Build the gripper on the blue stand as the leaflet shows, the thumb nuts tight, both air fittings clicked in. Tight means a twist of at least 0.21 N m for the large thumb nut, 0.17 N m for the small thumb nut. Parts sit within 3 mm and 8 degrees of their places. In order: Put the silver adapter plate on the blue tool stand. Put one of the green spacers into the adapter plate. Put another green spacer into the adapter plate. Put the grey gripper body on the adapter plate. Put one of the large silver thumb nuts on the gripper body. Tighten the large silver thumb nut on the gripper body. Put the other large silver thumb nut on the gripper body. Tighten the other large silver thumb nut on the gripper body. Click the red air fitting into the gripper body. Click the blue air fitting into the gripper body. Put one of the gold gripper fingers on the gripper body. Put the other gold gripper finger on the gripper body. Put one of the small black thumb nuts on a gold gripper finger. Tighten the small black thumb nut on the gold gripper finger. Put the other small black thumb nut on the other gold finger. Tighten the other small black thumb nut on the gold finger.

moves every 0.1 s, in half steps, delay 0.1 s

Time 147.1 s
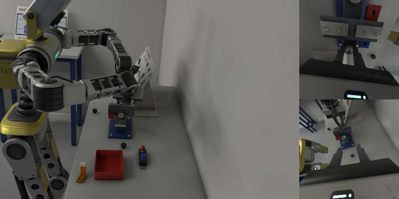C525 R492646557503567574600500496044e437604468 L482682620500600500405500531027e455617686

L500500500500606500500
L500500500500606500500
L500500500500606500500
L500500500500606500500
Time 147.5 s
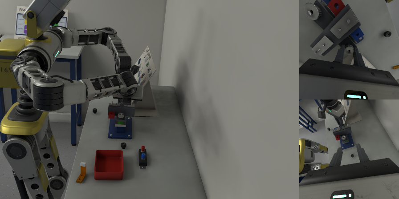C525 R492646557503567574600500496044e437604468 L482682620500600500445500584027e456616686

L500500500500606500500
Re498500499 L500500500500608500500e501490498
L500500500500608500500
L500500500500606500500
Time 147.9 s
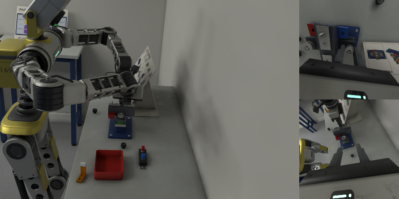C525 R492646557503567574600500496044e437604468 L482682620500600500520500598027e456615685

L500500500500606500500
L500500500500584500500
L500500500500542500500
hold
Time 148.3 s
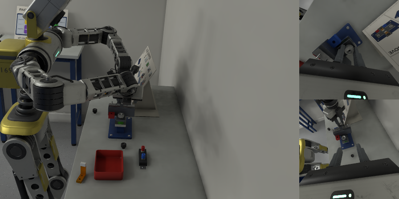C525 R492646557503567574600500496044e437604468 L482683620500600500580500560027e456614685

hold
L500500500500500500510
L500500500500500500508
hold
